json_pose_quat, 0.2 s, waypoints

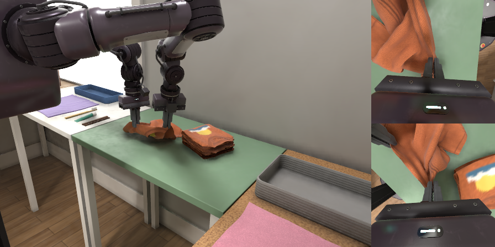R 488 -145 100, 7 18 -98, 84 -54 -4, 2. L 466 3 69, -2 -7 -100, -96 27 0, 3. Base. Camera -192 -777 482, 72 58 -38, 63 -78 2
{"right": {"position": [0.488, -0.145, 0.100], "rotation": [0.065, -0.874, -0.476, -0.073], "gripper": 0.002}, "left": {"position": [0.466, 0.003, 0.069], "rotation": [0.029, 0.602, -0.798, 0.019], "gripper": 0.003}, "base": [0.000, 0.000, 0.000]}

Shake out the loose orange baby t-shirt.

{"right": {"position": [0.489, -0.137, 0.119], "rotation": [0.053, -0.901, -0.426, -0.059], "gripper": 0.000}, "left": {"position": [0.471, 0.020, 0.094], "rotation": [0.024, 0.608, -0.794, 0.018], "gripper": 0.001}}
